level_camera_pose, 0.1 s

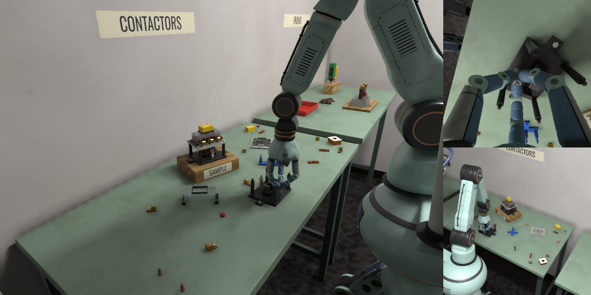R 173 460 750, -1 100 -4, -80 1 60, 7, tips 0 -11 146, 10 6 146, -11 5 146. Base. Camera 512, -1 41 91, 100 3 0
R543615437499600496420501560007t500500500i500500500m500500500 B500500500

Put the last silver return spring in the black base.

R543617437498600496420501560000t500509495i488495493m514492491
